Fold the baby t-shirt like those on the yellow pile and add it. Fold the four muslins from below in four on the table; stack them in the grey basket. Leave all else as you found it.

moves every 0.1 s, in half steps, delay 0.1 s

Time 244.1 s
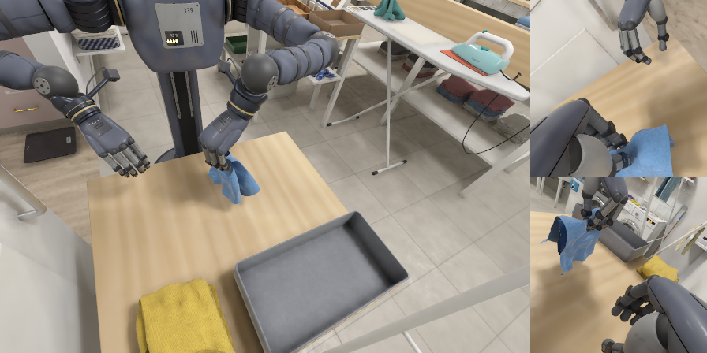C551 R432619354527596500573479435031t515524624i521569625m504570625r487570622l472572609e322569387 L483607352506600502576494564000t515464625i521450626m502450626r487452622l472451609e545570427

L534470507490470512500
L532478508490470512500e535492540
L532482508488472511500
L532486508486472509500
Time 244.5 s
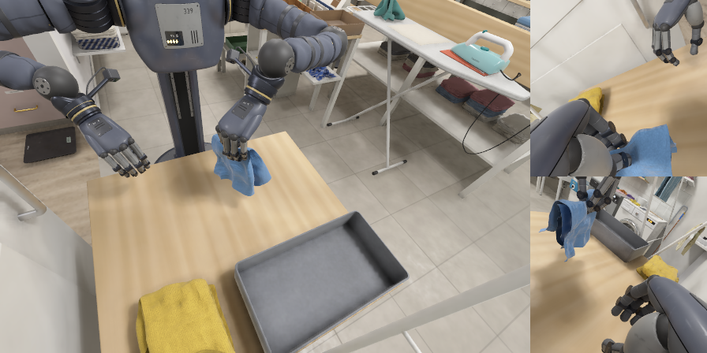C551 R432619354527596500573479435031t515524624i521569625m504570625r487570622l472572609e322569387 L490601354498600495560505580000t515464625i521450626m502450626r487452622l472451609e553568436

L532488506485472507500
L530492506483472506500
L530492506483472506500
L530492506483472506500
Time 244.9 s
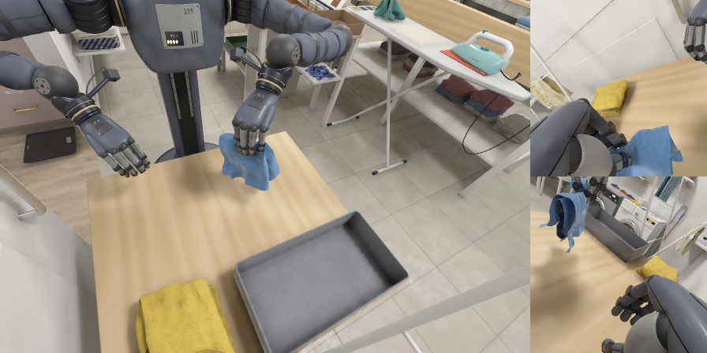C551 R432619354527596500573479435031t515524624i521569625m504570625r487570622l472572609e322569387 L497599355495598482542519589000t515464625i521450626m502450626r487452622l472451609e559569445

L529492504481472506500
L527496503481472506500
L527496503483472506500
L525498503482472504500
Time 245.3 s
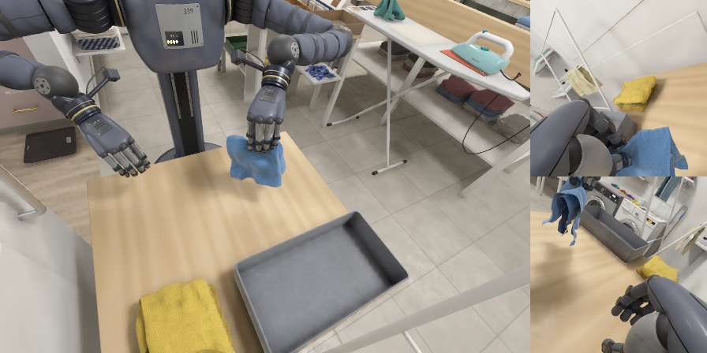C551 R432619354527596500573479435031t515524624i521569625m504570625r487570622l472572609e322569387 L503597355496595468522532592000t515464625i521450626m502451626r487452622l472451609e563573452

L525498501482472504500
L522498498480472504500
L520500496480472504500
L516502497480474500500
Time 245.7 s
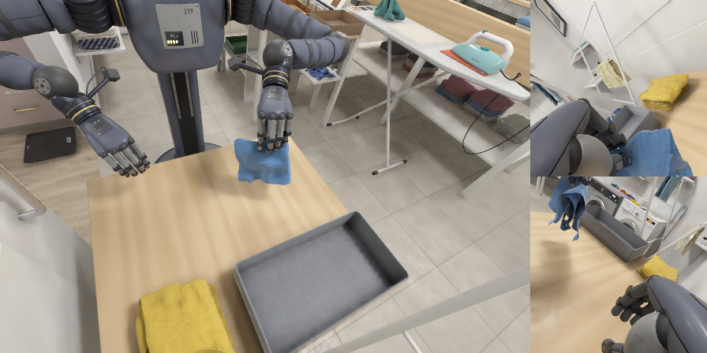C551 R432619354527596500573479435031t515524624i521569625m504570625r487570622l472572609e322569387 L508597355501589455501545589000t515464625i521450626m502451626r487452622l472451609e564578456

L516502497479474496500
L516502497478474494500
L513502495478474494500e485528489
L513502493478474494500
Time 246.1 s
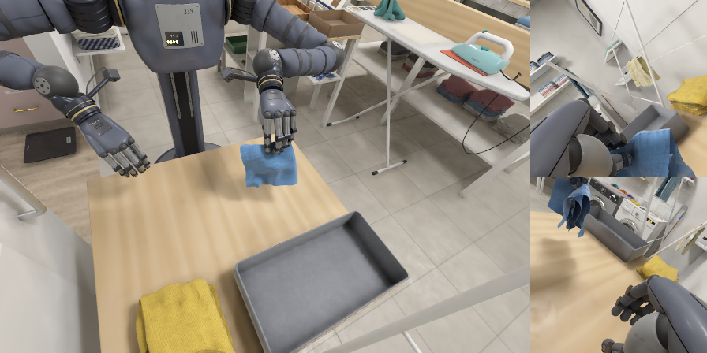C551 R432619354527596500573479435031t515524624i521569625m504570625r487570622l472572609e322569387 L512597353512581442486559580000t515464625i521450626m502451626r487452622l472451609e562586456

L513502491476476495500
L513502491476474495500
L510502490478476494500
L507502493483480495500
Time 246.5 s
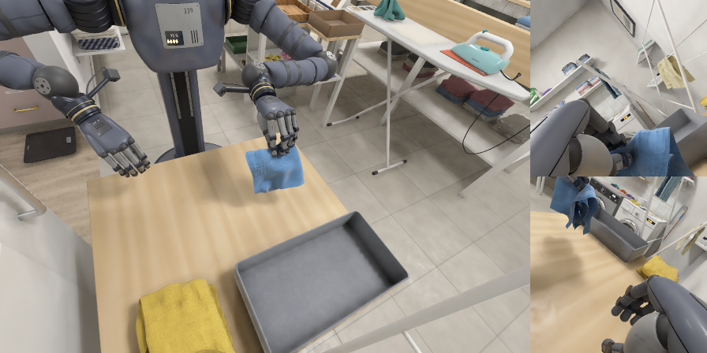C551 R432619354527596500573479435031t515524624i521569625m504570625r487570622l472572609e322569387 L515597351527570434475572565000t515464625i521450626m502451626r487452622l472451609e558593453

L505502495489486496500
L502500498495492497500
L500500500498498498500
L500500500
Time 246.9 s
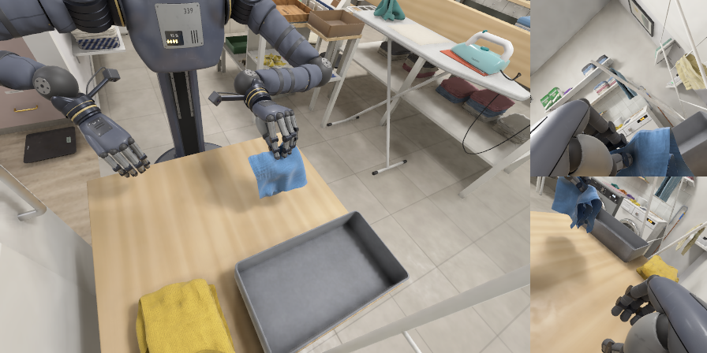C551 R432619354527596500573479435031t515524624i521569625m504570625r487570622l472572609e322569387 L517597350534564431471577557000t516464625i521450626m502451626r487452622l472451609e554597450

hold
hold
hold
B503500500
B515500500
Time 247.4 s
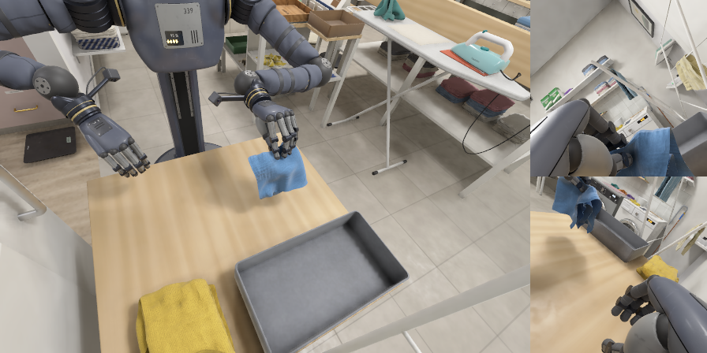C551 R432619354527596500573479435031t515524624i521569625m504570625r487570622l472572609e322569387 L517597350534564431472577557000t516464625i521450626m502451626r487452622l472451609e554597450

B531500500
B544500500
B550500500
B549500500
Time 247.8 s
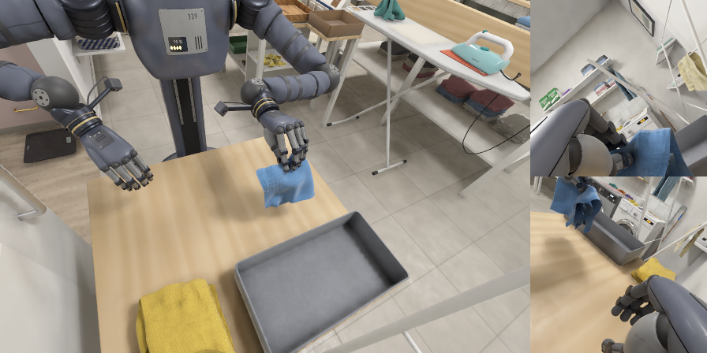C551 R438619342527596500573479435031t515524624i521569625m504570625r487570622l472572609e327569377 L523597337534564431472577557000t516464625i521450626m502451626r487452622l472451609e559597440

B540500500
B526500500
hold
hold
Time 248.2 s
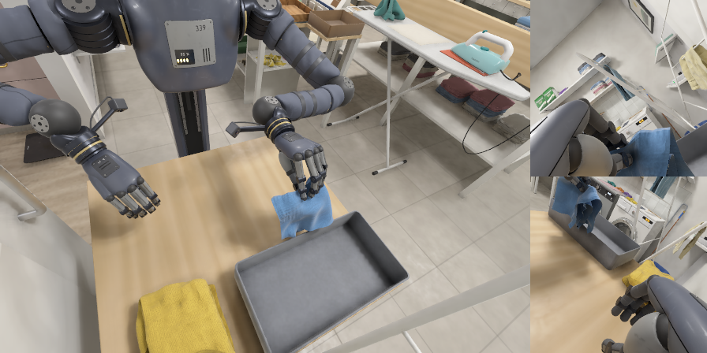C551 R445620328527596500573480435031t515524624i521569625m504570625r487570622l472572609e335569361 L530597324534564431471577558000t516464625i521450626m502451626r487452622l472451609e567597425

hold
hold
hold
hold
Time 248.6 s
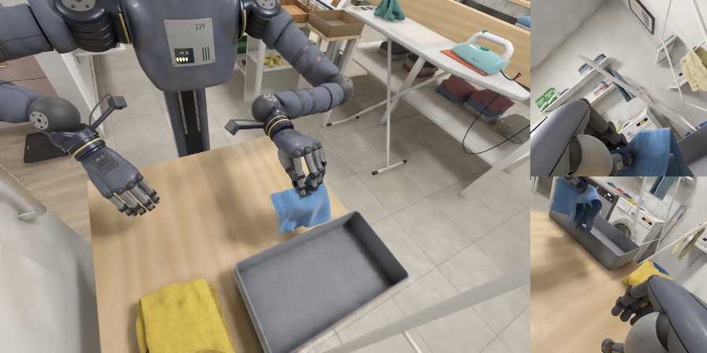C551 R444619329527596500573479435031t515524624i521569625m504570625r487570622l472572609e335569361 L529597324534564431472577557000t516464625i521450626m502451626r487452622l472451609e567597425

hold
hold
hold
hold
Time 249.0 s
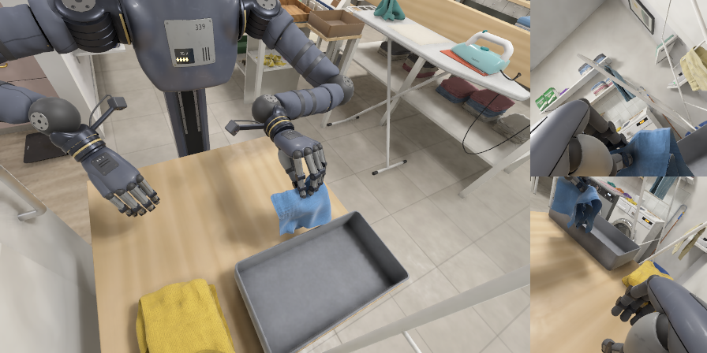C551 R444619329527596500573479435031t515524624i521569625m504570625r487570622l472572609e335569361 L529597324534564431472577557000t516464625i521450626m502451626r487452622l472451609e567597424

hold
hold
hold
hold
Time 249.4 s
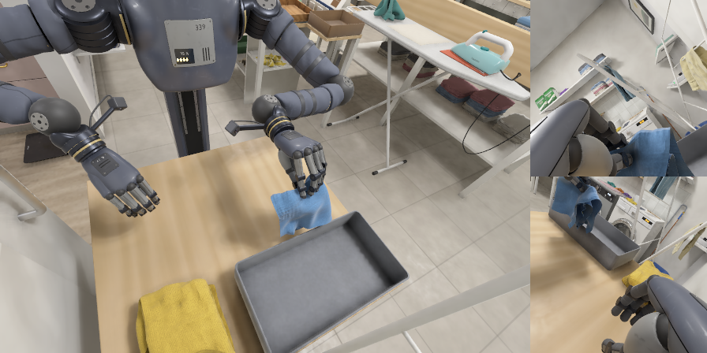C551 R444619328527596500573479435031t515524624i521569625m504570625r487570622l472572609e335569361 L529597324534564431472577557000t516464625i521450626m502451626r487452622l472451609e567597424

hold
hold
hold
hold
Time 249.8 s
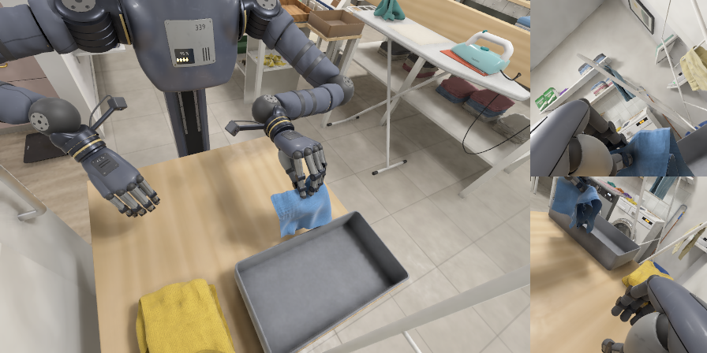C551 R444619328527596500573479435031t515524624i521569625m504570625r487570622l472572609e335569361 L529597324534564431472577557000t516464625i521450626m502451626r487452622l472451609e567597424

L502502502507500503500
L506506501513500505500
L510508500518500510500
L511512502525500513500
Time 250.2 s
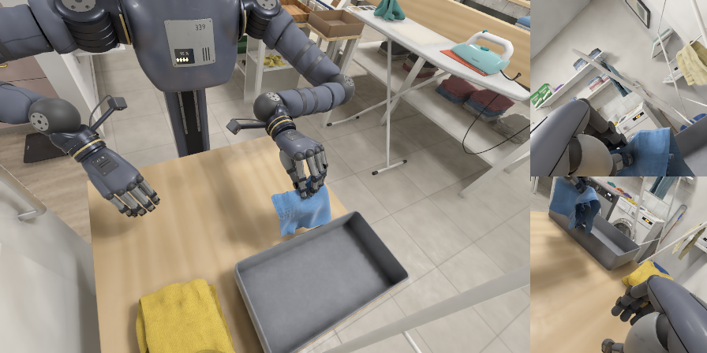C551 R444619328527596500573479435031t515524624i521569625m504570625r487570622l472572609e335569361 L530598325532569435469572562000t516464625i521450626m502451626r487452622l472451609e567596424

L511514502528500515500
L510514498529500512500
L507514496529500512500
L505514495528500515500e498478482
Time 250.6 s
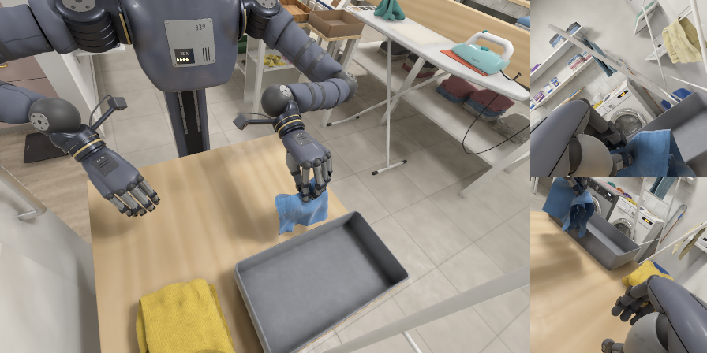C551 R444619328527596500573479435031t515524624i521569625m504570625r487570622l472572609e335569361 L532601325524584451463555575000t516464625i521450626m502451626r487452622l472451609e568593423

L506516491528500515500
L509516484527500513500
L510518480529500512500
L511518475529500514500
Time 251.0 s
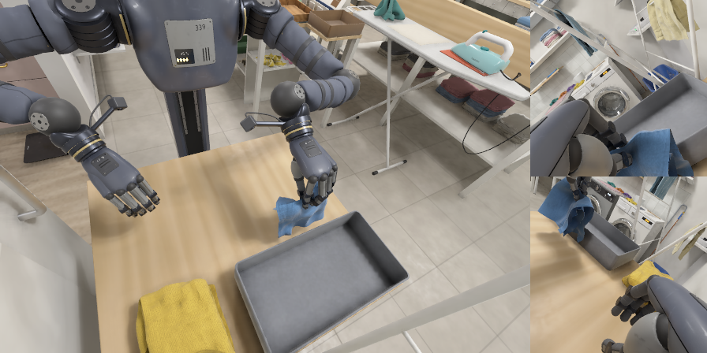C551 R444619329527596500573479435031t515524624i521569625m504570625r487570622l472572609e335569361 L533606323515594470458534584000t516464625i521450626m502451626r487452622l472451609e567589419

L517516466525500513500
L522516457520500510500
L526520448518500509500
L529520441516500509500
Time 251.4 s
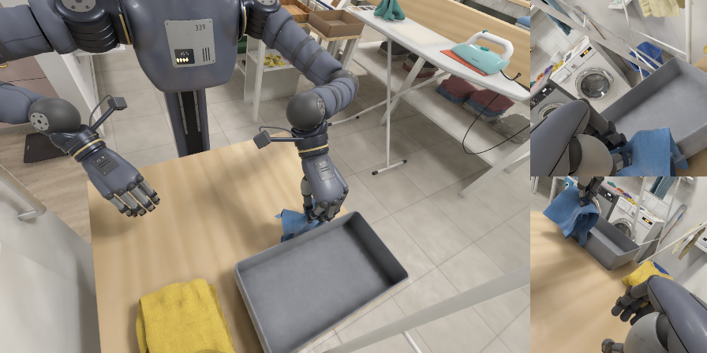C551 R444619328527596500573479435031t515524624i521569625m504570625r487570622l472572609e335569361 L537610316506599488456514589000t516464625i521450626m502451626r487452622l472451609e564587412

L529520441511498506500
L528520445e473488467
L526524448498500498500e479490478
L526526450493500497500e478500480
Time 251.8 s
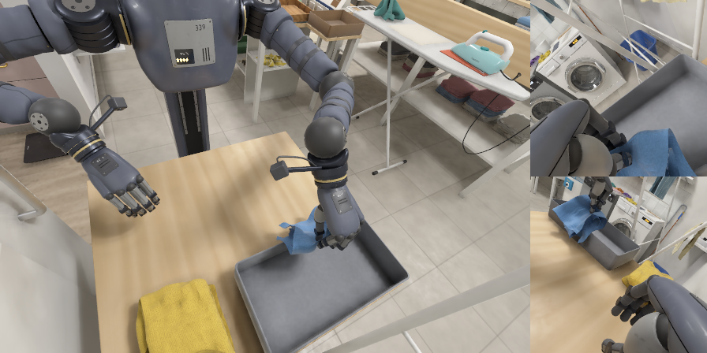C551 R444619328527596500573479435031t515524624i521569625m504570625r487570622l472572609e335569361 L543615304503600495455506589000t516464625i521450626m502451626r487452622l472451609e557584404

L525530452491500496500
L524532456489500494500
L517528466489500494500
L510520478493500495500
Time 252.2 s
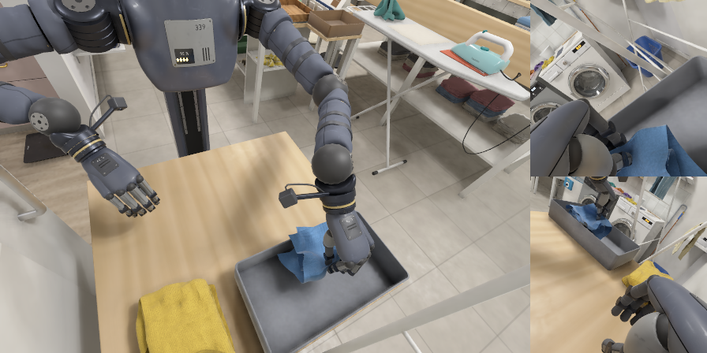C551 R444619328527596500573479435031t515524624i521569625m504570625r487570622l472572609e335569361 L547620295505599490456511589000t516464625i521450626m502451626r487452622l472451609e552585400

L506510491495500497500
L502504498
hold
hold
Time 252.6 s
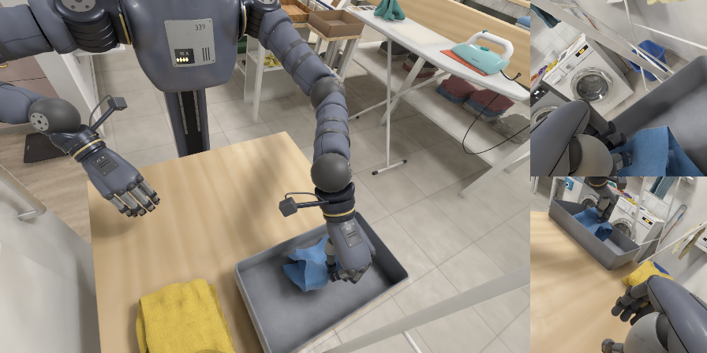C551 R444619328527596500573479435031t515524624i521569625m504570625r487570622l472572609e335569361 L549623291507599486456516588000t516464625i521450626m502451626r487452622l472451609e551586399

L500498500
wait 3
L503504493
L507512486498500498500
L510520480495500497500
